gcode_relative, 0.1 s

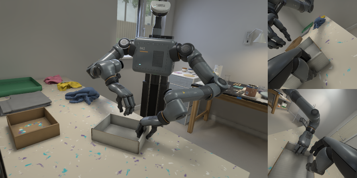R 555 21 155, 7 14 -99, 26 95 15, 34, tips 17 22 124, 26 72 125, 6 72 125, -15 72 121. L 522 121 29, 0 -14 -99, -1 99 -14, 8, tips 16 -35 122, 25 -59 124, 6 -59 124, -14 -59 120. Base. Camera 1173 293 482, -89 -34 -31, -38 92 7

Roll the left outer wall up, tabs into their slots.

T1 G91 G1 X-4.4 Y-12.6 Z5.9 A3.9 B-1.2 C-0.6 S40.6
T1 M100 (index) 0.1 1.4 0.1
T1 M100 (middle) 0.0 1.0 0.0
T2 G91 G1 X-0.1 Y-0.3 Z0.4 A0.0 B0.0 C0.0 S8.5
T2 M100 (thumb) 0.0 2.6 -0.2
T2 M100 (index) 0.2 -2.8 -0.4
T2 M100 (middle) 0.0 -3.1 -0.4
T2 M100 (ring) -0.1 -2.6 0.1
